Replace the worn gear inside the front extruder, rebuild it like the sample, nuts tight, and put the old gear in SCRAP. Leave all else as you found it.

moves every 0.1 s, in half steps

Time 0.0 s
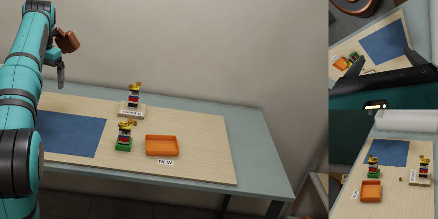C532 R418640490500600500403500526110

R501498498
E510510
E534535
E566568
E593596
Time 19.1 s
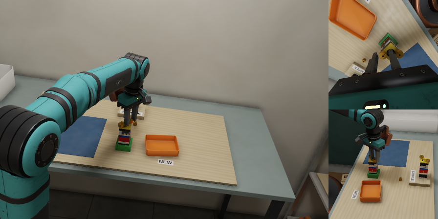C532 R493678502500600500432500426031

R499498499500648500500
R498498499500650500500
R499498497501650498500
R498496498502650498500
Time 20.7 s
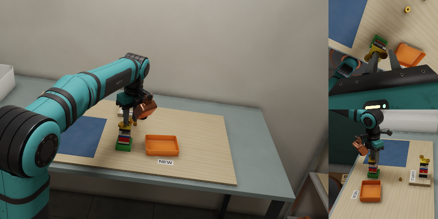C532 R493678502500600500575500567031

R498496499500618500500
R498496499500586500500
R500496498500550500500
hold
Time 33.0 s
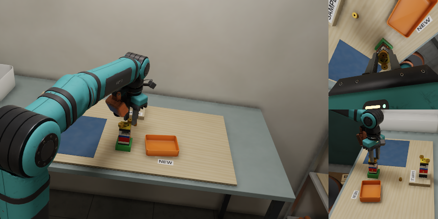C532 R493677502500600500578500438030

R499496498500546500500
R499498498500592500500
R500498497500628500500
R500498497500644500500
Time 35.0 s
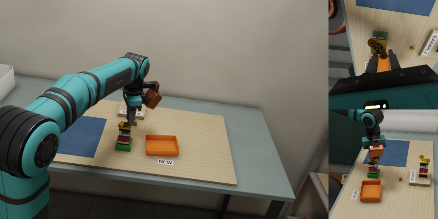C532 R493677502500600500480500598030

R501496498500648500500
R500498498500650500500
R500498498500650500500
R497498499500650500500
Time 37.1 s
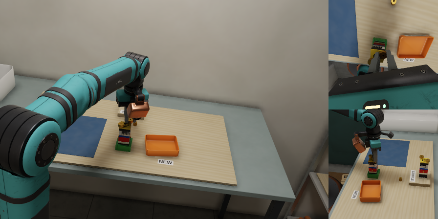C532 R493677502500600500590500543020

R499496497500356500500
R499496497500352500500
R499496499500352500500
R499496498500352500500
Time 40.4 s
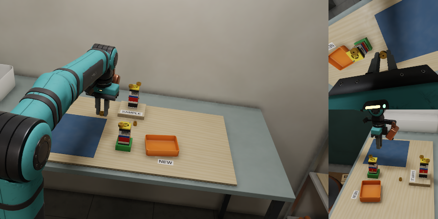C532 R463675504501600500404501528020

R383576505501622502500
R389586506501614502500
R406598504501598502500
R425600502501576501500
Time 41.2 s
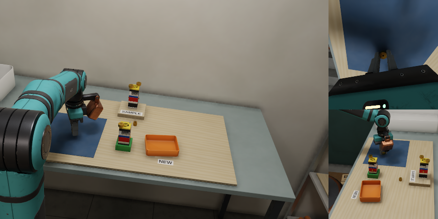C532 R439701506501600500460500591020

R499514497
R501504498500500500511
hold
hold
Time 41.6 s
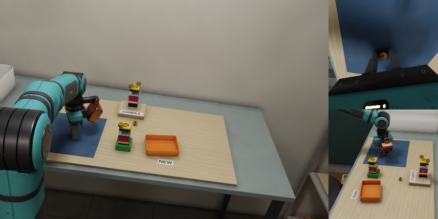C532 R439704505501600500460500592031

R501498498
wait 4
R503498499
hold
hold
hold
R502472496500502500500
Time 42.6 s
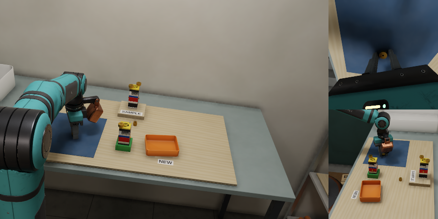C532 R439704506501600500460500592031

R506446496500508500500
R525412491502530501500
R547394487502556501500
R571390482502586501500
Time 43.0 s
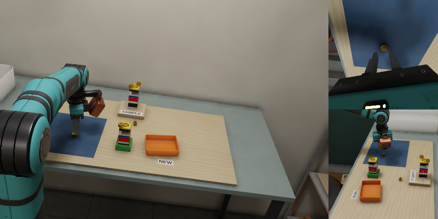C532 R442693505500600500473500596031

R588396477500606500500
R597408475500618500500
R602418474500622500500
R601430475500624500500
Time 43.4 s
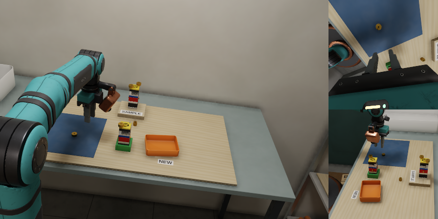C532 R456678501500600501533499594031

R601440475500624500500
R601450475500624500500
R601460474499622498500
R595478476498616499500
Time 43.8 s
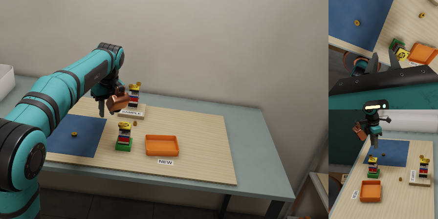C532 R473669498500600501586500551031

R583496477498602499500
R560516484500574500500
R535528490500546500500
R515526494
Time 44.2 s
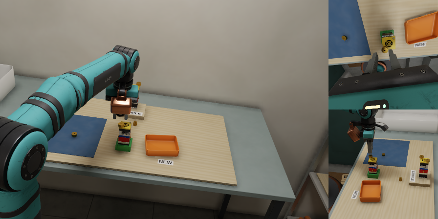C532 R484670495500600500600500505031

R504514496
hold
hold
R500514498
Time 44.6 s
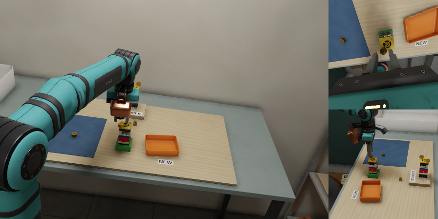C532 R485672495500600500600500502031

R500530498
R500538496
R500532496
hold
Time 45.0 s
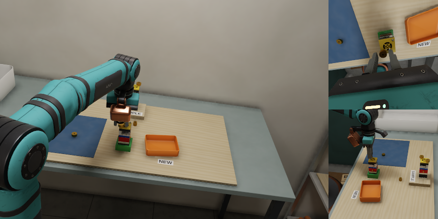C532 R485677494500600500600500502031

R500506498
hold
R500498498500500500470
hold
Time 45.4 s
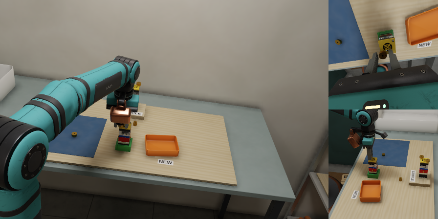C532 R485678494500600500600500502021

hold
hold
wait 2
R500498498500484500500
R500498498500462500500
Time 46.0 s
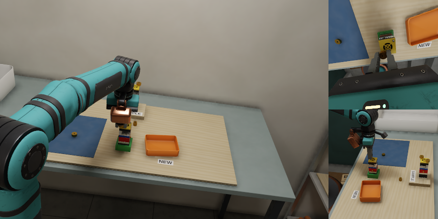C532 R485678494500600500600500503020

R498498498500424500500
R498498498500390500500
R498498498500364500500
R499498497500354500500
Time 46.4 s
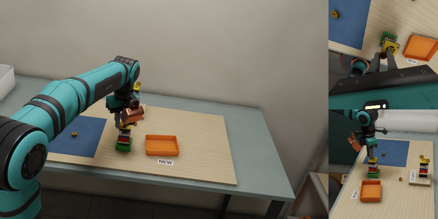C532 R485679494500600500579500561020

R499498497500352500500
R499498499500352500500
R499498498500350500500
R499498498500350500500
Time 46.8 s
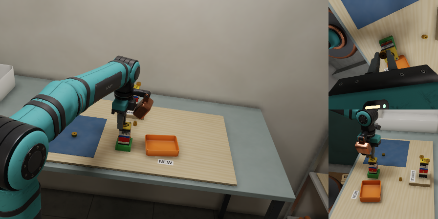C532 R485678495500600500508500600020

R499498496500350500500
R498498496498350500500
R499498496498350500500
R499498497498350499500
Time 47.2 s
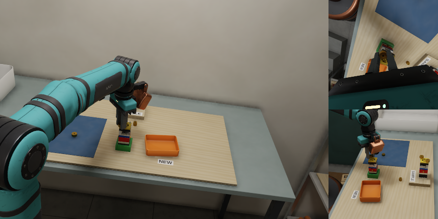C532 R485678495500600500431500573020

R498498496498352499500
R499498496499352498500
R500498496499350498500
R501498496498350501500
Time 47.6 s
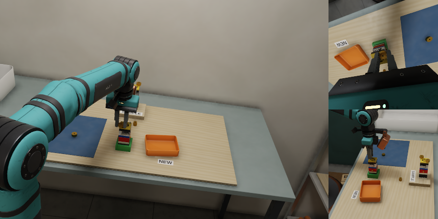C532 R485678495500600501400500498020

R500498496498350500500
R501498496498350500500
R501498498498350499500
R499498497498350499500
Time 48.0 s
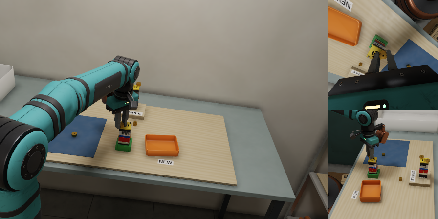C532 R485678495500600501435501424020

R500498497497352500500
R501498497498352501500
R501498497498352501500
R501498496498350500500
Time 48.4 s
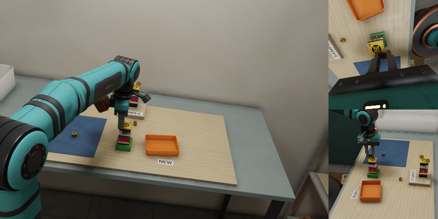C532 R485678495500600500512500401020

R500498496498350500500
R501498496498358500500
R499498497498396499500
hold
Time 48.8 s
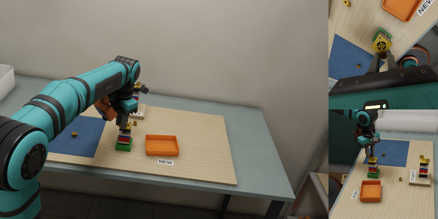C532 R485678494500600500575500434020

hold
hold
hold
hold
R500498497500500500510
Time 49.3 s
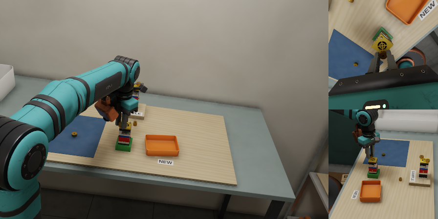C532 R485678494500600500578500437020

hold
hold
hold
R499498498500524500500
R499498498500570500500
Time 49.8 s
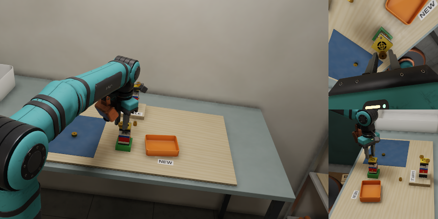C532 R485678494500600500578500437030

R499498498500612500500
R501498499500638500500
R501498498500646500500
R501498498500648500500
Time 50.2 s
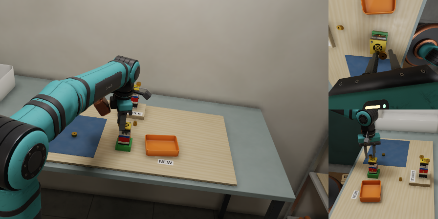C532 R485678494500600500520500402030

R498498498500650500500
R498498498502650500500
R500498498502650500500
R499498498502650499500
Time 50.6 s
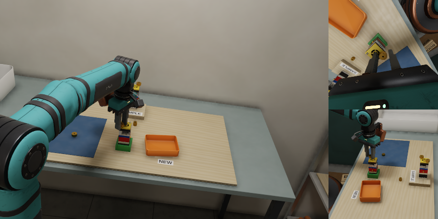C532 R485678494500600500440500420030

R499498498500648500500
R499498499500648500500
R499498497500648500500
R501496498502650501500
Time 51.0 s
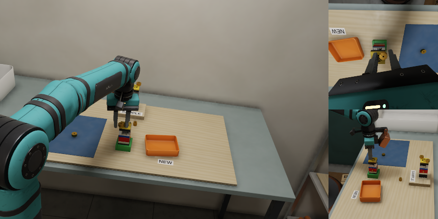C532 R485679494500600500401500490030

R500496498502650500500
R500498498502650500500
R499498498500650500500
R499498498500650500500
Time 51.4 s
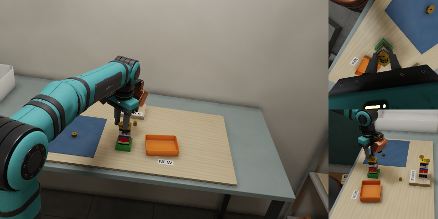C532 R485678494500600500426500567030

R499498499500648500500
R498498499500648500500
R499498497500648500500
R500498498500650500500
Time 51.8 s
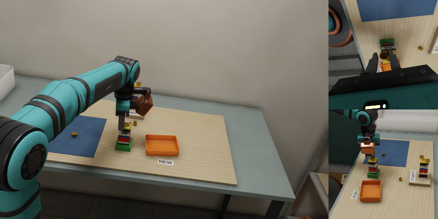C532 R485678494500600500490500599030

R500498498500650500500
R500498498500650500500
R499498498500650500500
R499498498500650500500
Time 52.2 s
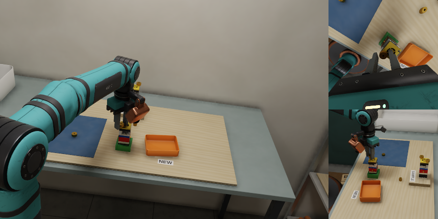C532 R485678494500600500575499567030

R499498499500632500500
R498496499500604500500
R498496499499568502500
R500496498
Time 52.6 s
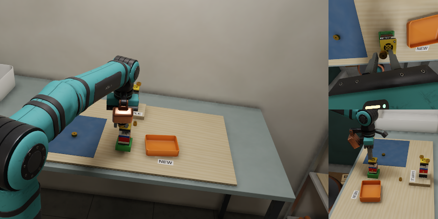C532 R485678494501600500600499508030

hold
R500498498
R500498498500500500470
hold
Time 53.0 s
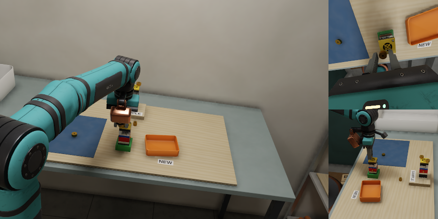C532 R485678494500600500600500502027

hold
hold
R500498498500492500500
R498498498500476500500
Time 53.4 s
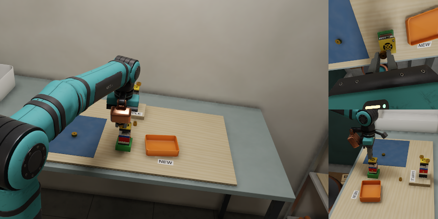C532 R485678494500600500600500504020

R498496498500444500500
R498496498500406500500
R500496498500376500500
R499496498500358500500
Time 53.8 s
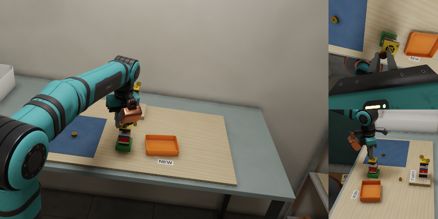C532 R485678494500600500585500553020

R499496497500352500500
R498496499500350500500
R499496498500350500500
R499496498500352500500
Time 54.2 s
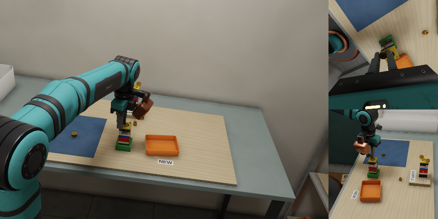C532 R485678495500600500518500598020

R499496496500352500500
R498496496500352500500
R499496496500350500500
R499496496498350499500
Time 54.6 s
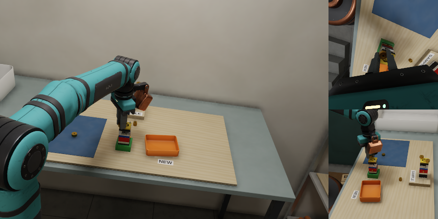C532 R485678495500600501439499580020

R499498497498350499500
R500498497499350499500
R499498496499350498500
R500498496497350499500
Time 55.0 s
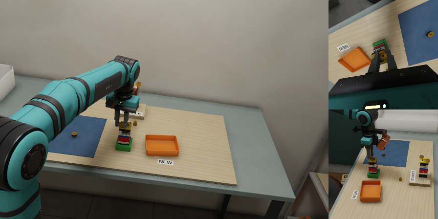C532 R485678495500600501400500508020

R499498496498352498500
R500498496498352500500
R500498498498350500500
R501498498498350499500
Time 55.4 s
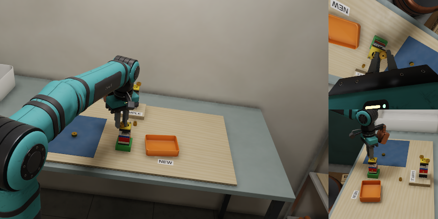C532 R485678495501600501427501431020

R500498497497350500500
R500498497498350501500
R501498497498350501500
R501498496498350501500
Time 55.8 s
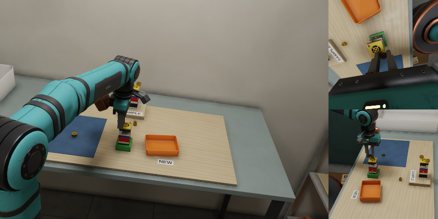C532 R485678495500600501502501400020

R500498496498352500500
R501498496498352498500
R501498498498376499500
R499498497498420499500
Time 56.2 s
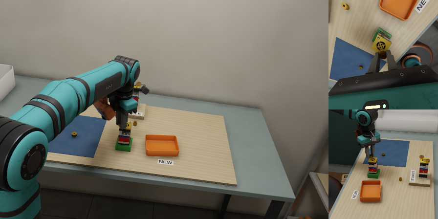C532 R485678494500600501572501430020

R500498497499462499500
hold
hold
hold
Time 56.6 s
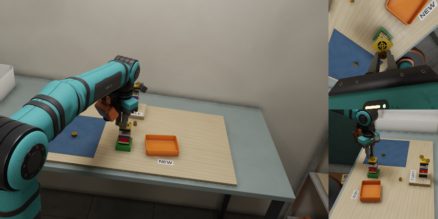C532 R485678494500600500578500438020

R500498497500500500511
hold
hold
hold
R499498498500508500500
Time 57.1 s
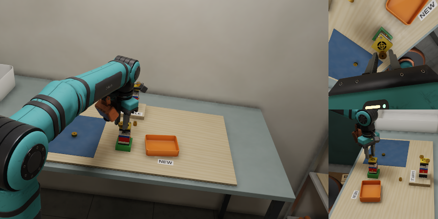C532 R485678494500600500578500438031

R499498498500548500500
R499498498500592500500
R500498500500628500500
R501498498500644500500
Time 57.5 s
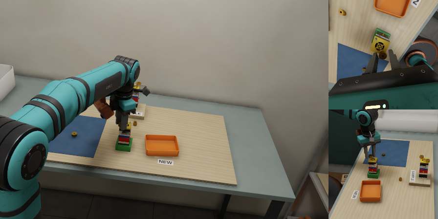C532 R485678494500600500557500418031

R501498498500648500500
R499498497500650500500
R498498498500650500500
R498498498502650500500
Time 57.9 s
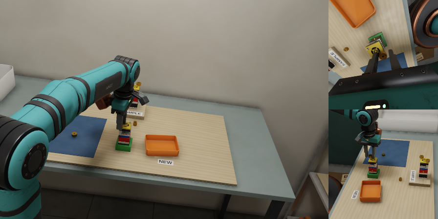C532 R485678494500600500468500405031

R499496498502648499500
R499496498502648499500
R500496497500648500500
R500498497500650500500
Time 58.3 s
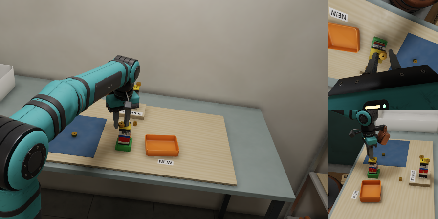C532 R485678494500600500409500460031

R501498498502650501500
R500498498502650500500
R500498498502650500500
R498498498500650500500
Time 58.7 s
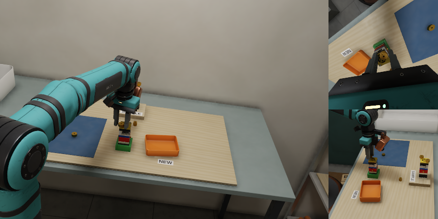C532 R485678494500600500409500541031

R497498499500650500500
R499498498500648500500
R500498497500648500500
R499498497500648500500
